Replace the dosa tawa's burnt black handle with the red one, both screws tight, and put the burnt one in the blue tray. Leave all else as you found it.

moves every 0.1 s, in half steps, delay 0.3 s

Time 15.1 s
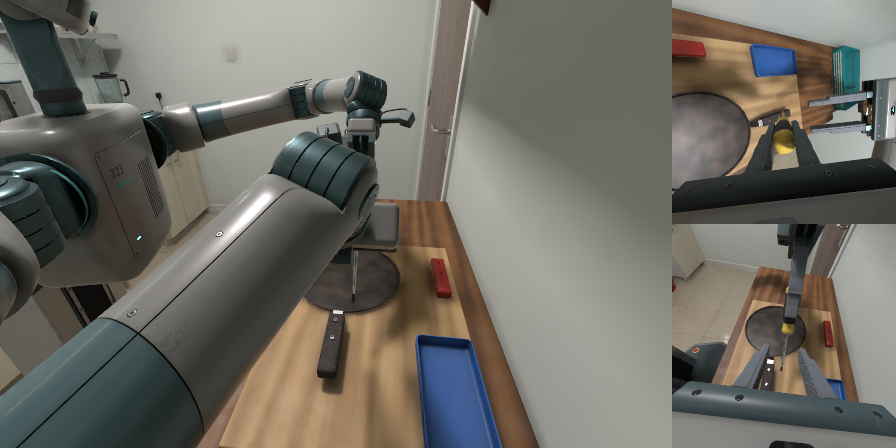C529 R506572355510570570599499486053e451544243 L511570377492575434490433426028e477531497

R469592433 L478498461545500492500e509414389
R471590452 L477498466545500492500e503420384
R475580469 L479496467544500494500e499428377
R479568478 L477496466544500494500
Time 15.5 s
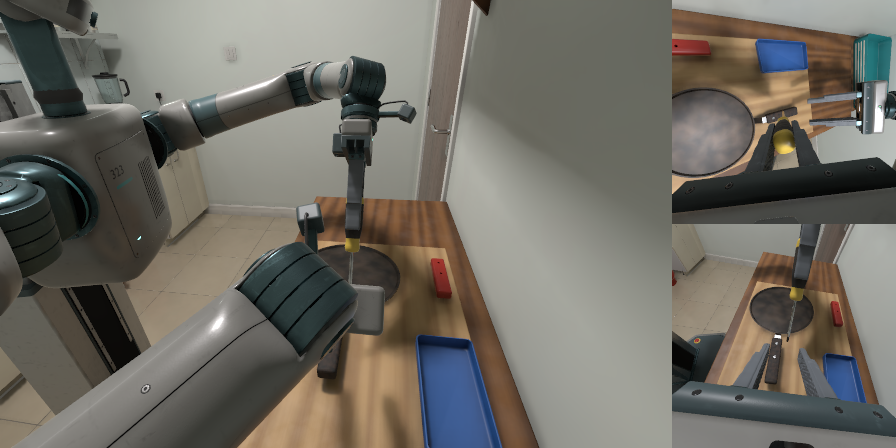C529 R501589340510570570599500486053e434548235 L508570371493587452488451414028e479520485

R482552484 L479496464544500494500
R487536491 L479494464542500492500
R491522495 L480494471535500494500
L483494480527500495500
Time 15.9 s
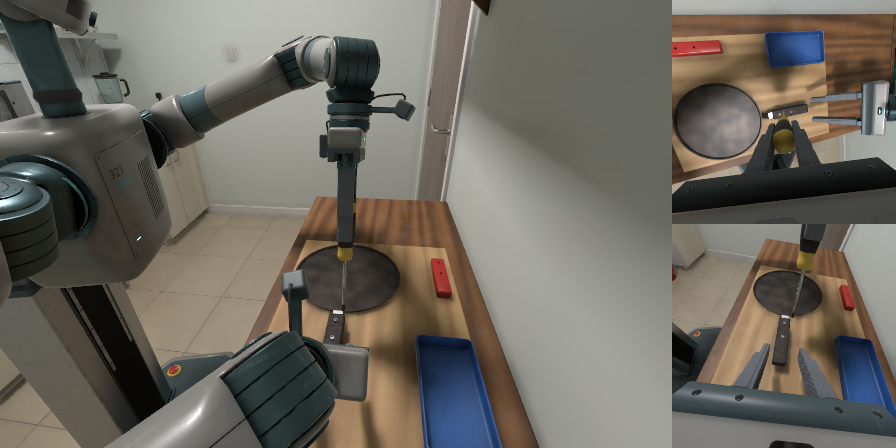C529 R497603334510570570599500486053e426549232 L504570365496597477487477404028e479506464

L490496491517500496500
L494498497
L497498500
hold
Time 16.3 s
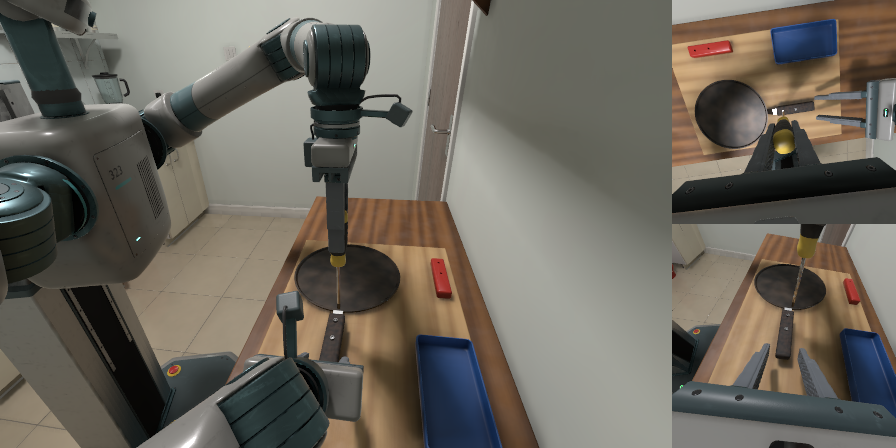C529 R496607333510570570599500486053e424549232 L501569360500600498486498401028e476499444

hold
hold
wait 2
R499510516 L496498502500542500500
R501524528 L496498502500584500500e511524497
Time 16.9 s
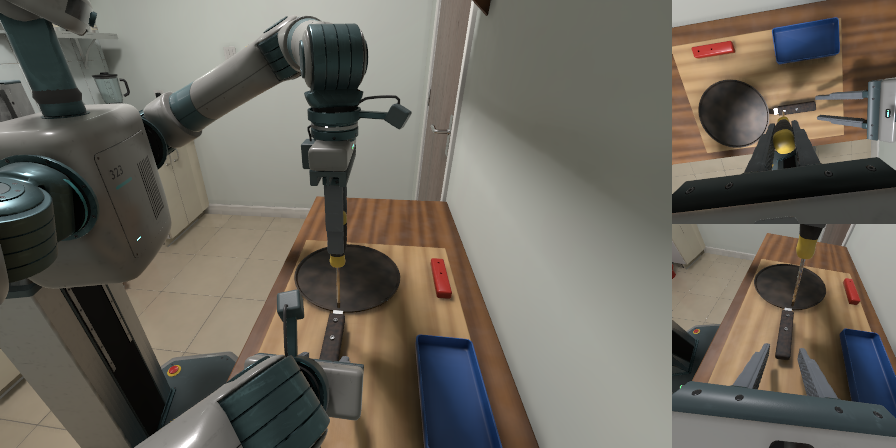C529 R496607333510571570599500486053e424549232 L501569359500600500486500401028e476498441

R503532535 L497498503500614500500
R503532535 L499498501500620500500e513530498
R501526528 L497498503500622500500
R498520523 L496498502500622500500
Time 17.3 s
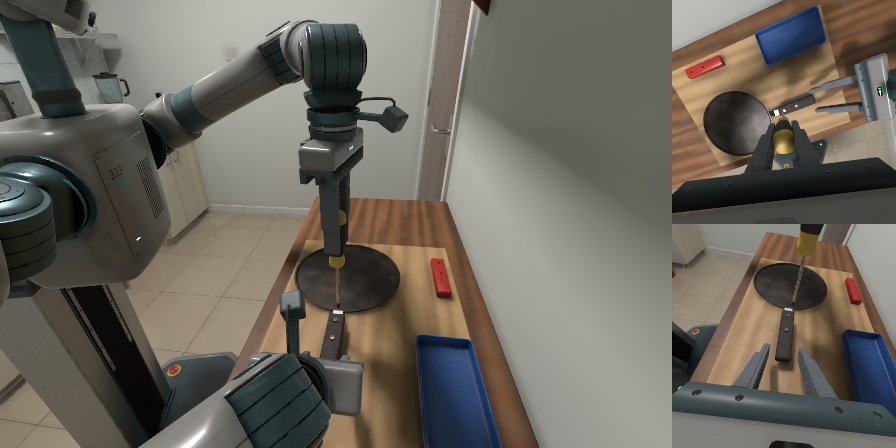C529 R496610336510571570599500486053e426550232 L501569359500600500457500410028e477500441

R499510513 L496498502500622500500e513532498
L497498503500622500500
L497498503499622499500
L497498503499622499500e510528498
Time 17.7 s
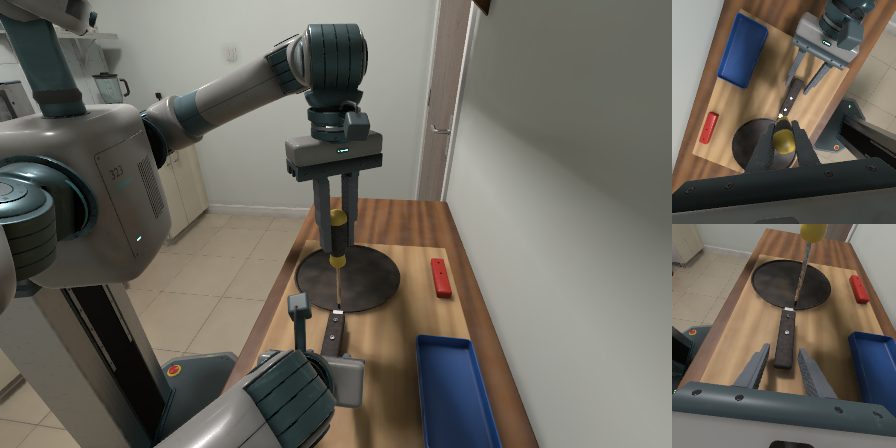C529 R497615340510571570599500486053e431553234 L501569359500600500407500464028e479506442

L497498503499622499500
L497496503501622499500
L497498503501624499500e507524493
L497498503500624500500
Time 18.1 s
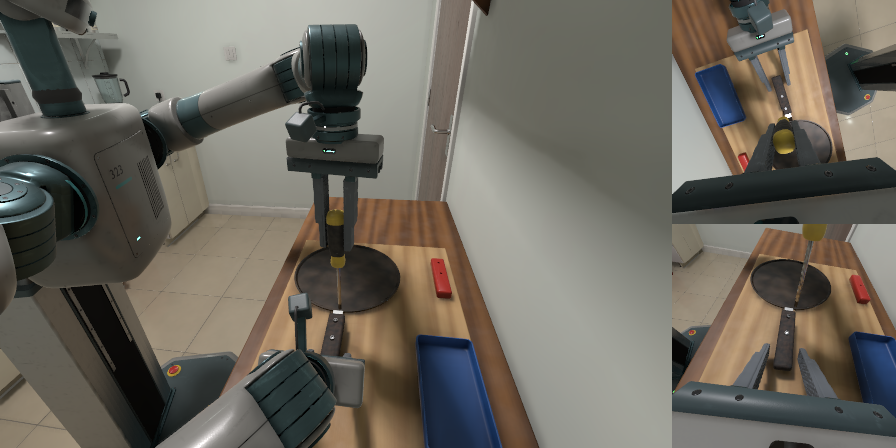C529 R497615341510571570599500486053e431553234 L501569359500600500408500538028e481511442

L499498501500622500500
L497498503500616500500e504520496
L499498501499580499500
L497498503500540500500
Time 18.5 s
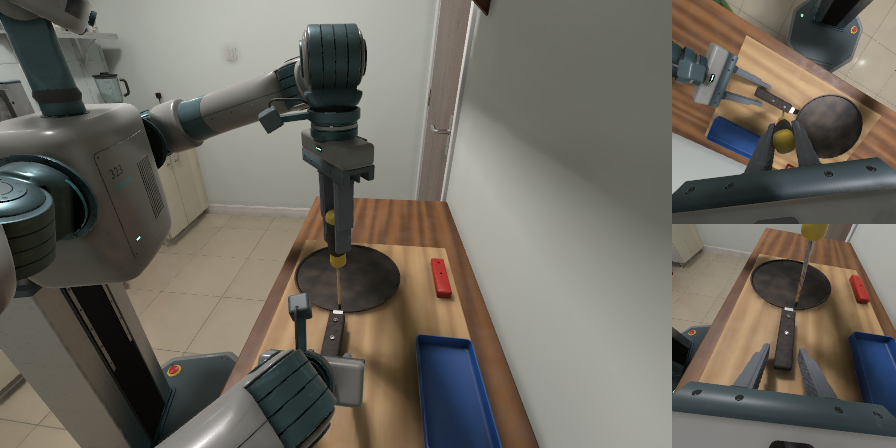C529 R497615341510571570599500486053e431553234 L501569360500600500460500591028e482515442

hold
L497496503500502500500
hold
R499498501500500500460
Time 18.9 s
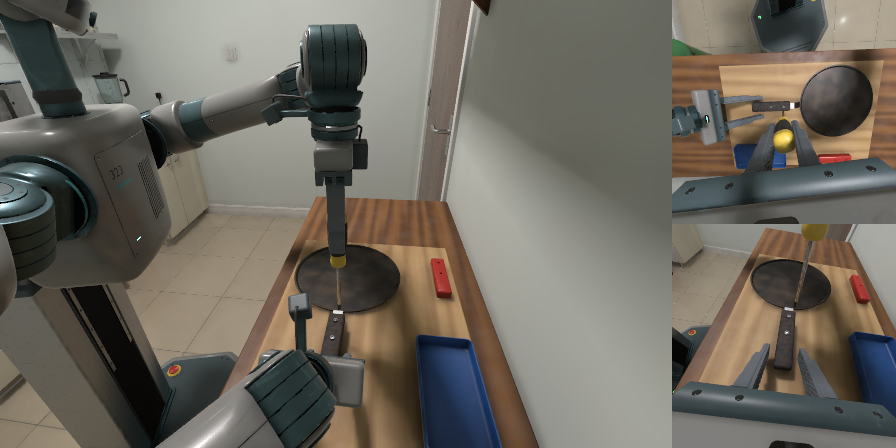C529 R497615341510571570599500486053e431553234 L501569360500600500503500600028e483518442

R497498503500500500460
R497498503500500500460
R497498503500500500471
hold
hold
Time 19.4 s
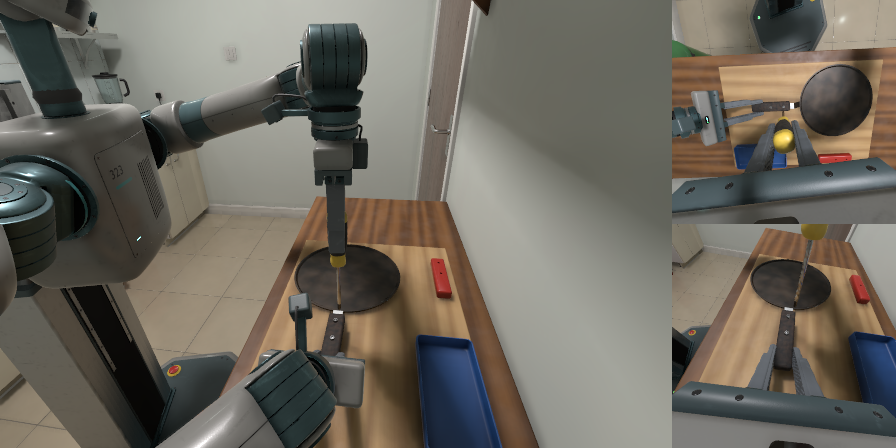C529 R497615341510571570599500486030e431553234 L501569360500600500503500600028e483518442

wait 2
L490518499
L484536499500502500500
L486534501500512500500
L493518502500520500500
L496508502500518500500
L496510502
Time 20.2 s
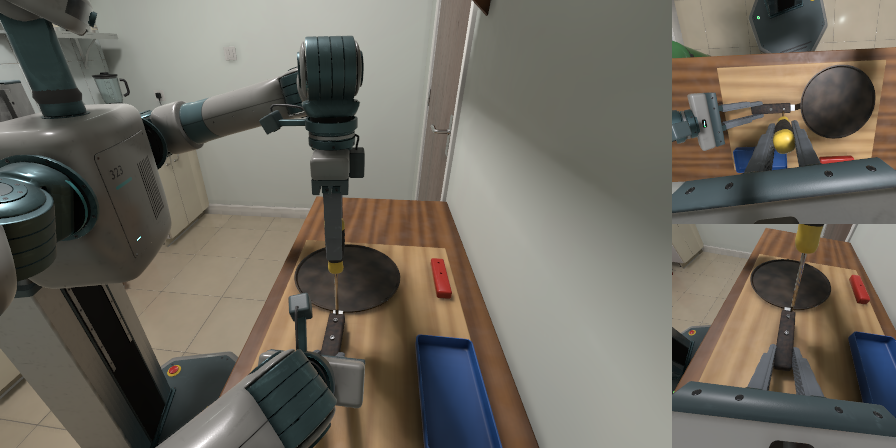C529 R497615341510571570599500486030e431553234 L500573359500600500504500600028e483519442

L496512502
L496512502500494500500
L497508503500454500500e499496501
L499508501499410501500e499492499
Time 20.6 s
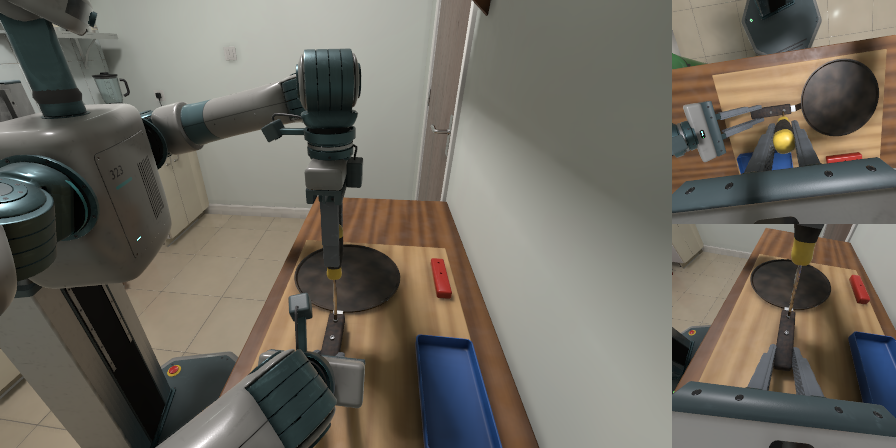C529 R497615341510571570599500486030e431553234 L499576359500600500513500599028e484522442

L499508501499378501500e497486500
L497508500500366500500e496486499
L496508502500364500500e496484496
L496508502500364500500e496484496
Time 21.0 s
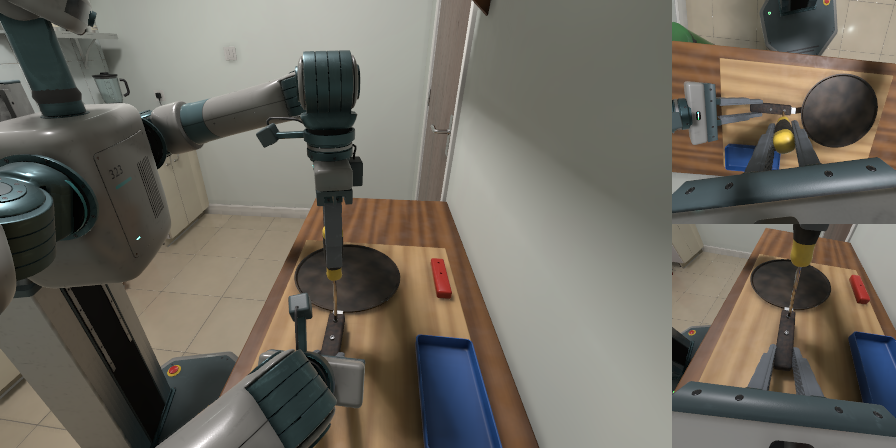C529 R497615341510571570599500486030e431553234 L499576359500600500480500598028e484521442

L497508500499364501500e496484496
L497508500499362501500e494480495
L497508500499362501500e494480495
L497508500499362501500e493480493
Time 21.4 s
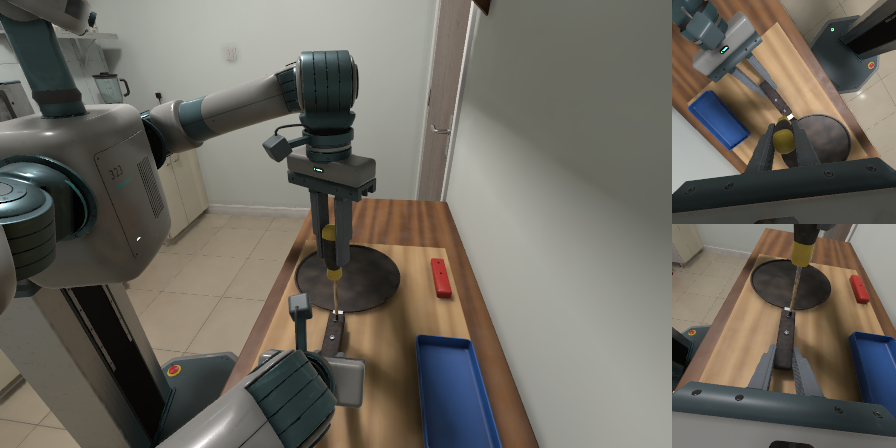C529 R497615341510571570599500486030e431553234 L499576359501600500414501552028e483517443

Re504494501 L497508500499364501500e493480493
L497508500499364501500e493480493
L496508499499364501500e491478492
L496508499499364501500e490476493
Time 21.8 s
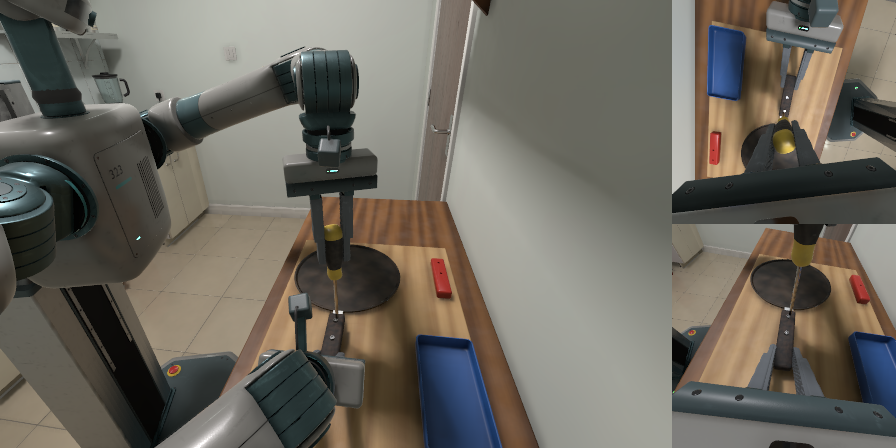C529 R497615341510571570599500486030e431553234 L500576359501600500404501470028e481512442

L496508499497364500500e490476493
L496508499497362500500e488474495
L497508500497362500500e487474496
L497508500497362500500e486472495
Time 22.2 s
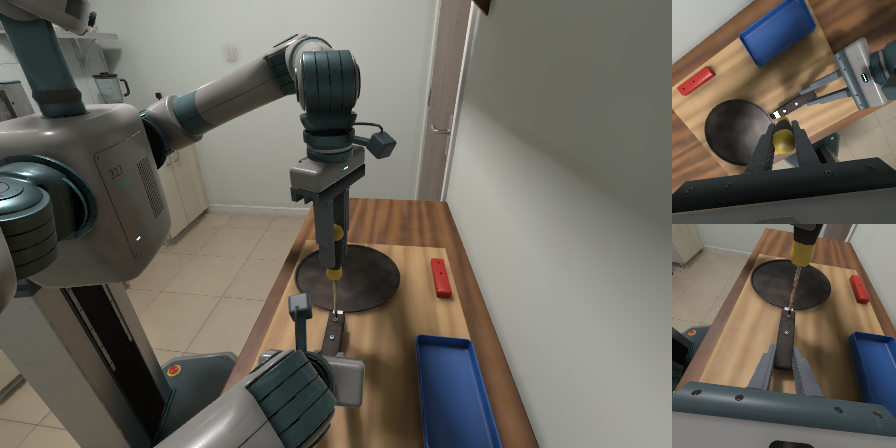C529 R497615341510571570599500486030e431552234 L500576359501600502458502409028e479506441

L497508500496364499500e484470494
L497508500496372499500e483468492
L499508499496410499500
L499508499497454500500
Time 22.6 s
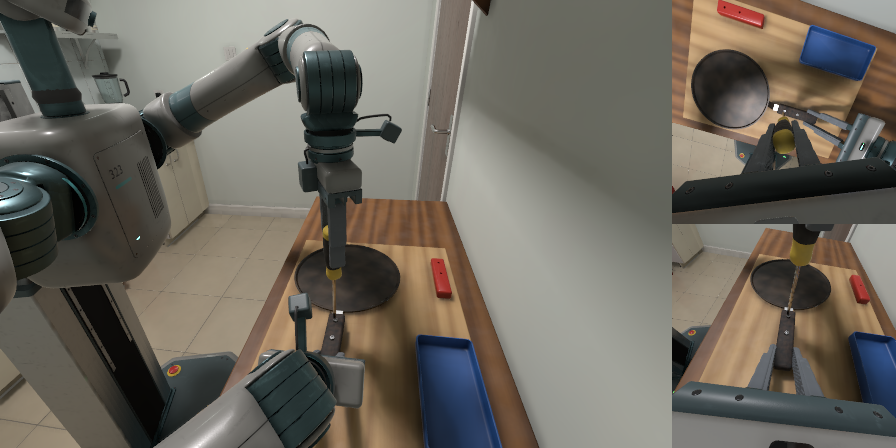C529 R497615341510571570599500486030e431552234 L500576359500600502539502408028e476500440

hold
hold
hold
L499500499
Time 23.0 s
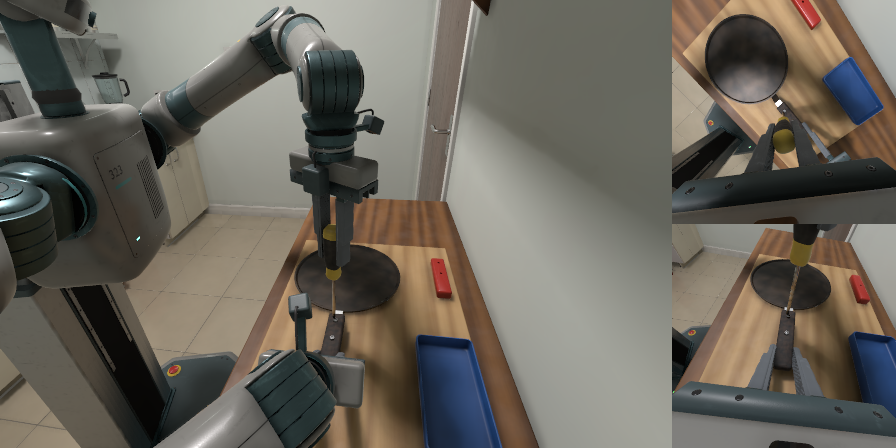C529 R497615341510571570599500486030e431552234 L500576359499600502578502438028e473495438

L499492499496506499500
L499492499496546499500
L496492502499590499500
L494496503500622500500e520538508
L496496502500632500500
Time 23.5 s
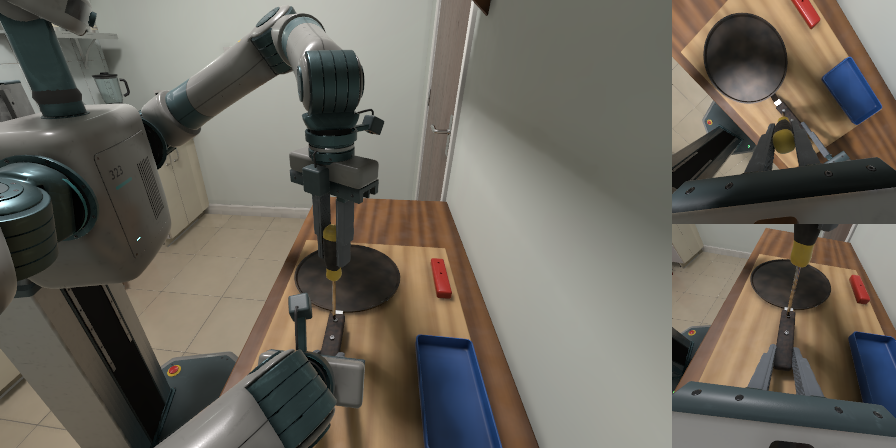C529 R497615341510571570599500486030e431552234 L500576359500600501577501436028e473495439

L497496500500634500500
L497498503500634500500e518540501
L497500503500634500500
L496498502500636500500
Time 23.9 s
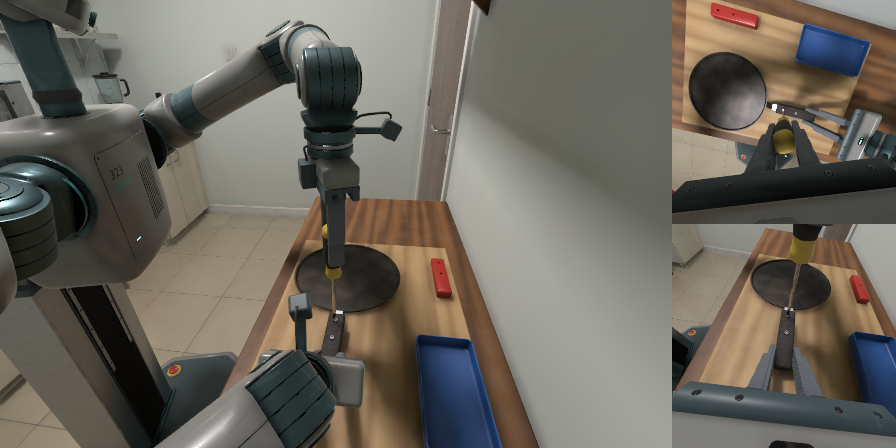C529 R497615341510571570599500486030e431552234 L499575359500600500515500401028e476500441

L496498502500636500500e513536498
L496498502500636500500
L497498503500634497500
L497498503499634499500e510530498
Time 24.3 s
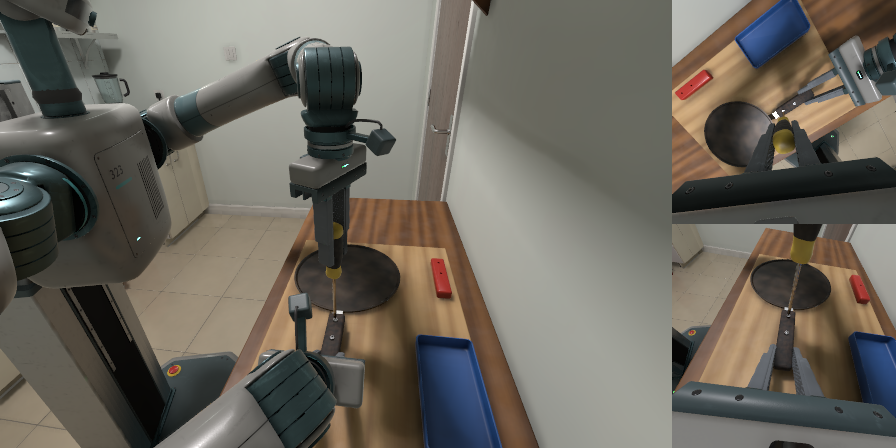C529 R497615341510571570599500486030e431552234 L499575359500600500436500423028e480507442

L497498503500634500500
L497498503500636500500
L497498503501636499500e507526495
L497498503499636499500
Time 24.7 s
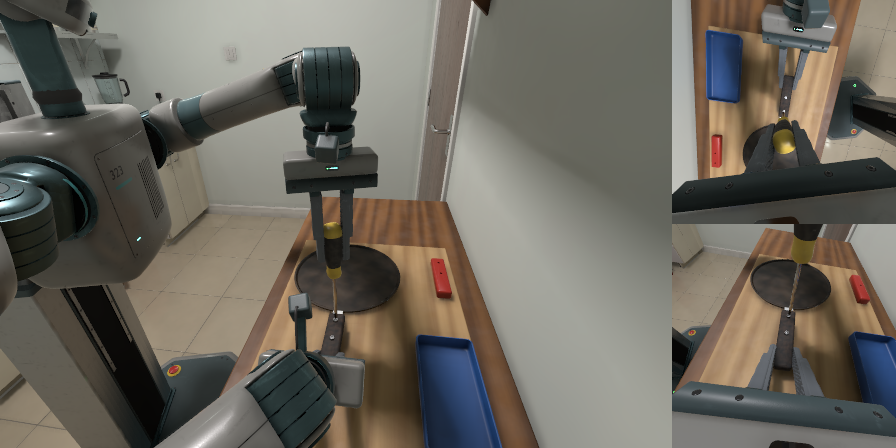C529 R497615341510571570599500486030e431552234 L499575359500600500400500495028e482513443

L497498503499634499500
L497498503500634500500e505524494
L497498503500634500500
L499498501500636500500
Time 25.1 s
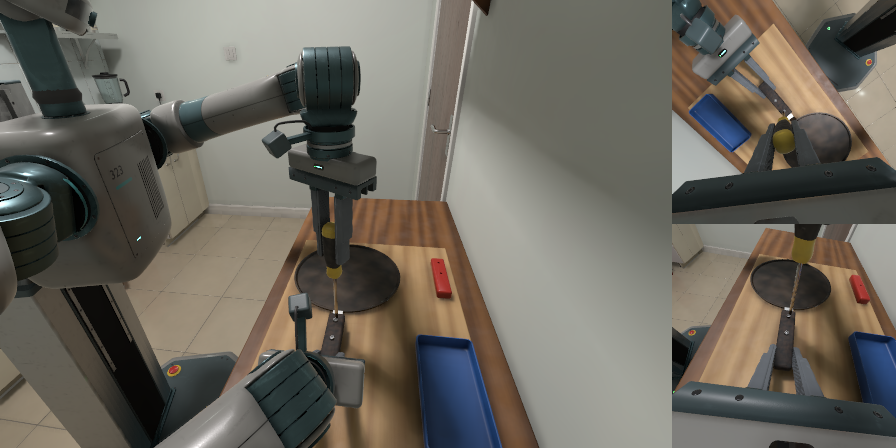C529 R497615341510571570599500486030e431552234 L499575359500600500430500571028e483517442

L499498501500636500500e504520490
L499498501499636499500
L497498503499634499500
L497500503500626500500e502516491
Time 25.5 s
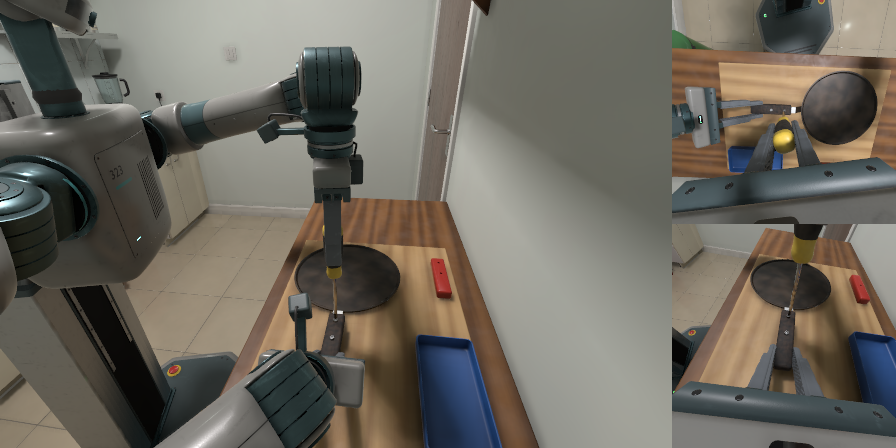C529 R497615341510571570599500486030e431552234 L499575359500600500506500600028e484522442

L499506501500588500500
L499512501500538500500e500502497
L497512503500468500500e495474506
L497508503500412500500e493466505
